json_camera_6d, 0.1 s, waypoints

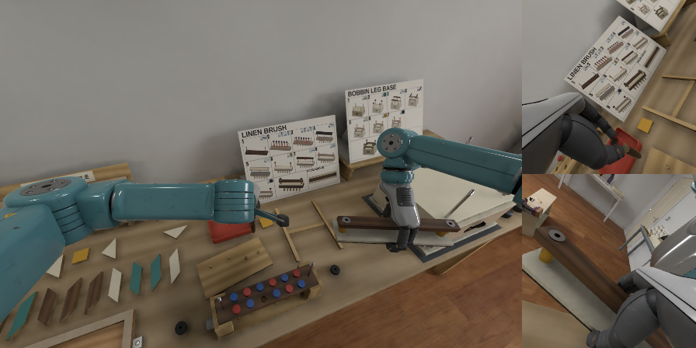R 319 147 513, 1 74 67, -4 67 -74, 50, tips 16 14 124, 21 79 126, 5 80 125. L -23 109 552, 1 70 71, -5 71 -70, 6, tips 16 -32 124, 16 -60 125, 7 -45 62. Base. Camera 1424, 0 -74 -67
{"right": {"position": [0.319, 0.147, 0.513], "rotation": [0.999, 0.021, -0.038, -0.042, 0.675, -0.737], "gripper": 0.050, "thumb": [0.016, 0.014, 0.124], "index": [0.021, 0.079, 0.126], "middle": [0.005, 0.080, 0.125]}, "left": {"position": [-0.023, 0.109, 0.552], "rotation": [0.999, 0.030, -0.039, -0.048, 0.709, -0.704], "gripper": 0.006, "thumb": [0.016, -0.032, 0.124], "index": [0.016, -0.060, 0.125], "middle": [0.007, -0.045, 0.062]}, "base": [0.000, 0.000, 0.000]}

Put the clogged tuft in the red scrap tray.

{"right": {"position": [0.319, 0.147, 0.513], "rotation": [0.999, 0.030, -0.034, -0.045, 0.671, -0.740], "gripper": 0.036, "thumb": [0.018, 0.038, 0.120], "index": [0.020, 0.065, 0.123], "middle": [0.004, 0.073, 0.124]}, "left": {"position": [-0.022, 0.109, 0.552], "rotation": [0.999, 0.035, -0.040, -0.054, 0.709, -0.703], "gripper": 0.000, "thumb": [0.016, -0.041, 0.122], "index": [0.016, -0.052, 0.122], "middle": [0.007, -0.045, 0.062]}, "base": [0.004, 0.007, -0.022]}
